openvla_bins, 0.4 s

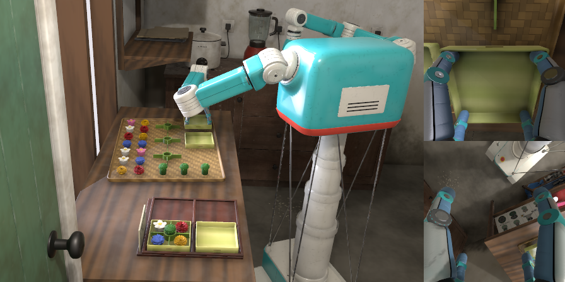R 337 -317 1900, -5 90 43, -94 10 -32, 126, tips 0 -73 123, 72 0 123, 0 72 123, -72 0 123. L -63 -92 1923, -5 89 44, -77 -32 55, 121, tips 0 67 123, 67 0 124, 0 -67 124, -67 0 123. Base. Camera 792, 5 -90 -43

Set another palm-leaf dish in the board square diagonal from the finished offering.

128 128 128 128 128 128 255 128 128 128 128 128 128 128 128 128 128 128 128 126 122 69 129 102 114 255 128 129 127 129 128 128 128 127 128 127 128 128 128 128 128
